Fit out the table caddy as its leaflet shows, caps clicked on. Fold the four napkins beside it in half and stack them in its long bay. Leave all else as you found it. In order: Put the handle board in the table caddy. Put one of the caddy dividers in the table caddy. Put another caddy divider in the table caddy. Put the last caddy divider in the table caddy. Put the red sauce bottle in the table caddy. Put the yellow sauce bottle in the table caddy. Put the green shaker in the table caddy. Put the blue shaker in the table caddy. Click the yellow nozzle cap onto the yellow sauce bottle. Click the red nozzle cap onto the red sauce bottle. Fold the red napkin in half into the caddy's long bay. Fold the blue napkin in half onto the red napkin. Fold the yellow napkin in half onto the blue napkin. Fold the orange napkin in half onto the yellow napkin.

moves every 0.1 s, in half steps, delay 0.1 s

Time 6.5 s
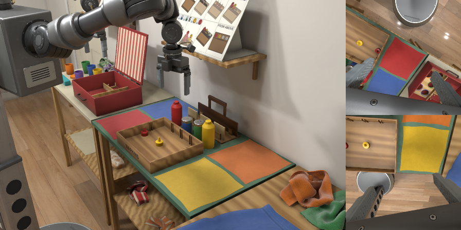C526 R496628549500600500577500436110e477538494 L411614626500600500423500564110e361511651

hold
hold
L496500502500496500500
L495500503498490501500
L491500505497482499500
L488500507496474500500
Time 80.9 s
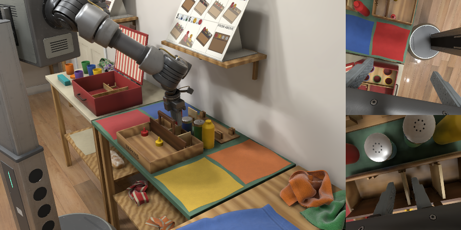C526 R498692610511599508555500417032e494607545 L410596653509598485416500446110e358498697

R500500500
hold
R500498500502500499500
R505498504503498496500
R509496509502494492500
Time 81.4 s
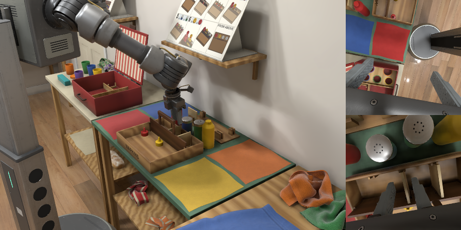C526 R499691610512599509556500417032e494607545 L410596653509598485416500446110e358498697

R518494517502488487500
R526490523504484482500
R534488530506480477500
R537484532507478474500
R539484536508476473500
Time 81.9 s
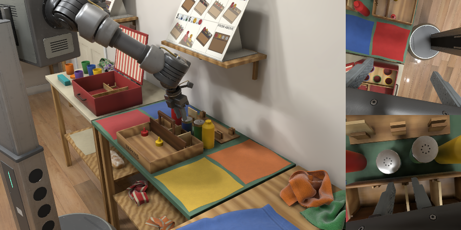C526 R506689616527595515567493426032e494607545 L410596653509598485416500446110e358498697

R539484536508476473500
R538484534508476473500
R538482537510476472500
R534484539513484473500e504490491
R529484541517492477500
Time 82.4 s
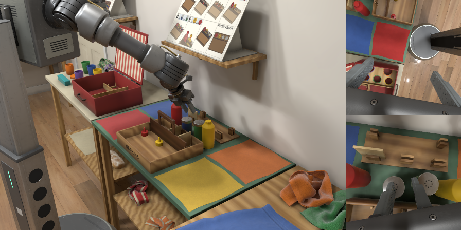C526 R516685626544585529577481439032e495605543 L410596653509598485416500446110e358498697

R522484545522504482500
R516484548526514486500
R514486552530520489500
R515486549530520489500
R515486549532520488500
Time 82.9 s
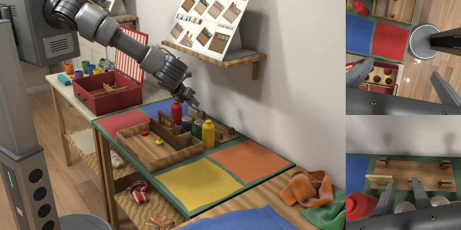C526 R521681638559570541567486427032e493608546 L410596653509598485416500446110e358498697

R515484549532520488500
R514484543528518489500
R510486536522514490500
R508490528517510493500
R505494518513508495500
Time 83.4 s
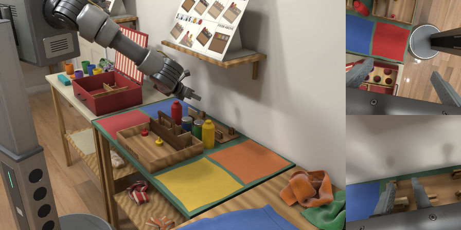C526 R524678649570555546555498417032e489613555 L410596653509598485416500446110e358498697

R503496510
hold
hold
hold
R500504500 L500504500
R500514500e504510503 L500516500e500516500
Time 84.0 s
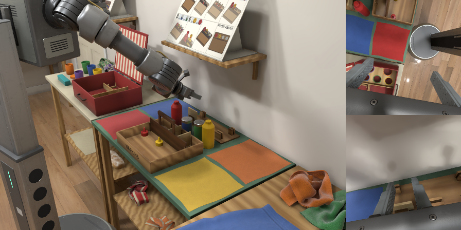C526 R525677650572553546554500416032e489614556 L410596653509598485416500446110e358499697

R500526500e505524502 L500526500e497528499
R500528500e504528500 L500526500e497530499
R500516500 L500514500e497516499
hold
hold
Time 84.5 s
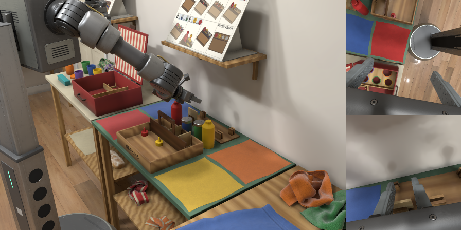C526 R525682650572553546554500416032e489618556 L410601653509598485416500446110e358504697

hold
hold
R500502500501504502500
R500504500501510506500
R500506500501516511500
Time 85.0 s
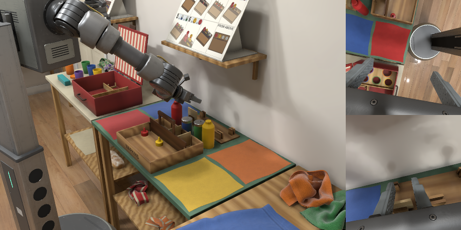C526 R525683650572554544551502414032e489619557 L410601653509598485416500446110e358503697

R500506500503522514500
R499508498505528518500
R497512499504530520500
R500512500504532520500
R498512501504534520500
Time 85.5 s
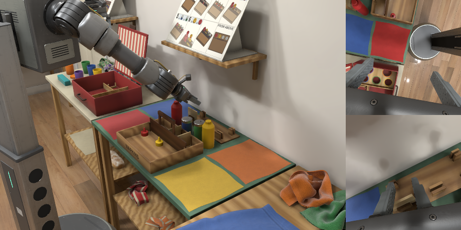C526 R525685650571564529528511405032e483625560 L410601653509598485416500446110e358503697

R496510502505534522500
R498510501505534522500
R497512499504534520500
R496512500504534520500
R494512501504532520500
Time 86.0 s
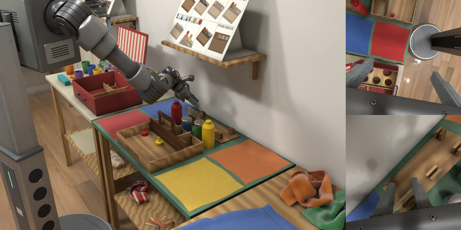C526 R524688650564576511495518402032e473633569 L410601653509598485416500446110e358503697

R496510502505532522500
R496510502505534522500
R494510501504534520500
R493510504504534520500
R495510503504532520500
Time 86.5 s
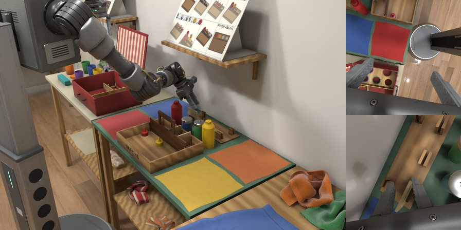C526 R523691650549587497463518409032e466635581 L410601653509598485416500446110e358503697

R495510503505532522500
R495510503505532522500
R493508504504532520500
R493508504504534520500
R493508504504534520500
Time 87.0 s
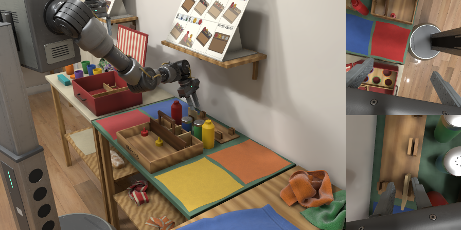C526 R521694651528595490435511425032e463631593 L410601653509598485416500446110e358503697

R494508506504532520500
R494508506503528519500
R496506505502526517500
R495504503502518512500
R498502501502512508500
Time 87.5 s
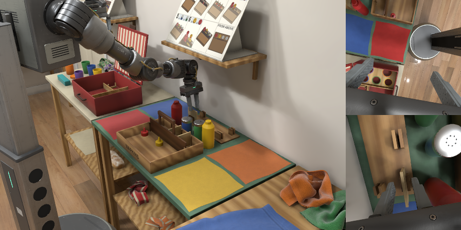C526 R520696652510599488418501443032e465622602 L410601653509598485416500446110e358503697

R499500498502506504500
R500498500
hold
R500500500500500500500
R500502500
R500510500e504508498 L500510500e500510500
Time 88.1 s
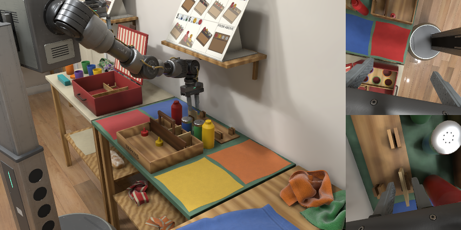C526 R520696652508599488417500445032e465622603 L410601653509598485416500446110e358503697

R500526500e504524498 L500526500e500526500
R500540500e502538499 L500540500e500540500
R500540500e502542499 L500540500e497542499
R500530500e500534500 L500530500e497532499
R500514500e500518500
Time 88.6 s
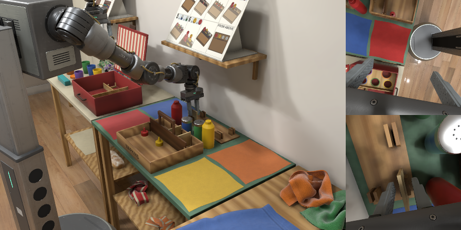C526 R520704652508599488417500445032e466630603 L410609653509598485416500446110e358512697

hold
hold
hold
hold
R500500500500500500468 L501502502
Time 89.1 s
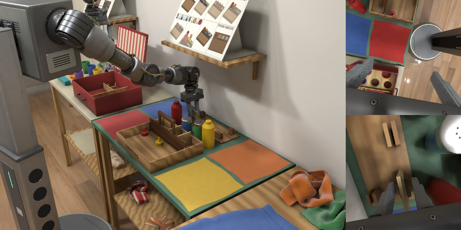C526 R520705652508599488417500445032e466630603 L410610653509598485416500446110e358512697

hold
hold
hold
hold
hold
hold
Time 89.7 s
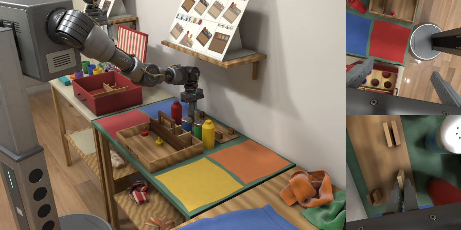C526 R520705652508599488417500445005e465630603 L410610653509598485416500446110e358512697

R500500500
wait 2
R500498500 L500498500
R500488500e501486502 L500488500e500488500
R500472500e501470502 L500472500e500472500
R500458500e501458502 L499460498e500458500
R499458498e500456500 L497460499e500458500
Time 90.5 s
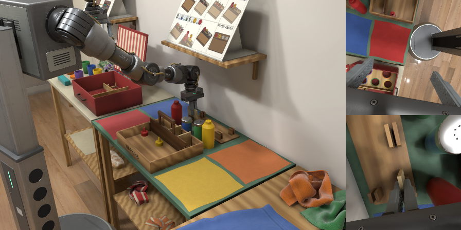C526 R520701652508599488417500445005e466625603 L410606653509598485416500446110e358507697

R499470498e500466500 L497468499e501468502
R499486498
hold
hold
R501500502
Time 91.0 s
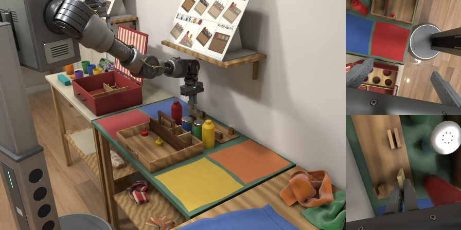C526 R520696652508599488417500445005e465622602 L410601653509598485416500446110e358503697

hold
hold
R502498499501498497500
R504496498502494492500
R506494499506488486500
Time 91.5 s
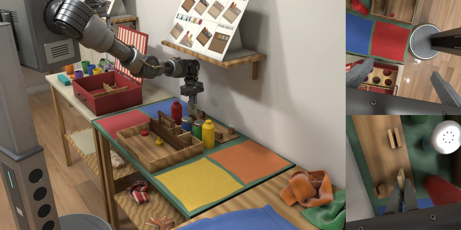C526 R520696652509599489417501444005e465623601 L410601653509598485416500446110e358503697

R506492499508482482500
R508490498509478479500
R508490498510476476500
R510490497511476474500
R508490498511476474500
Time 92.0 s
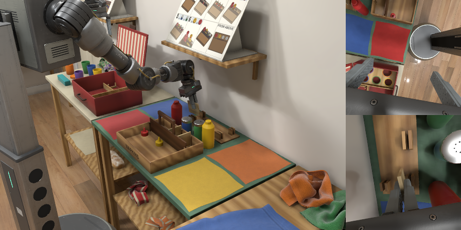C526 R522693652528596500430520431005e461634588 L410601653509598485416500446110e358503697

R509488500511476474500
R509488500512476476500
R509486500512476476500
R508486498509474475500
R504486495504472478500
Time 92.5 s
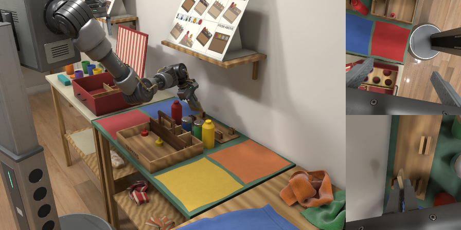C526 R524690652547586517453541422005e460640573 L410601653509598485416500446110e358503697

R502486492496472480500e520500453
R500484491489472483500e527492461
R499484489484472483500e527490465
R499486489484470483500
R499486489485470485500 L500500500
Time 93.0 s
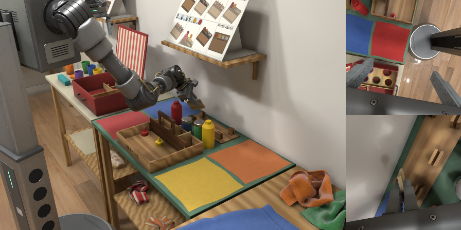C526 R524686650556579525483541410005e466639563 L410601653509598485416500446110e358503697

R496484488484470486500
R496482488483470484500
R499484489484472483500
R500484491484472483500
R497484490483470484500
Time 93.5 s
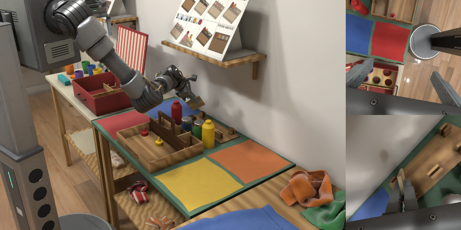C526 R524682647560574529512528405005e472635555 L410601653509598485416500446110e358503697

R497484490483470484500
R499484489485470485500
R497484490485470485500
R496484488483470484500e530472475
R497484490484472483500
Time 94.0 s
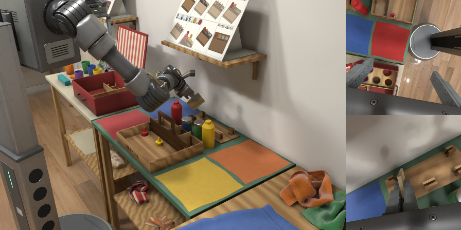C526 R523678644562570535540510409005e478630548 L410601653509598485416500446110e358503697

R498486492485474485500
R496490493487480489500
R499490494491484491500
R498494496494490494500
R499496498496494497500
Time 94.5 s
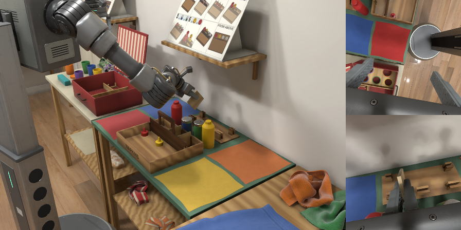C526 R523675642562568539557495418005e483625544 L410601653509598485416500446110e358503697

hold
hold
hold
R494502497496498502500
R486502491493494504500
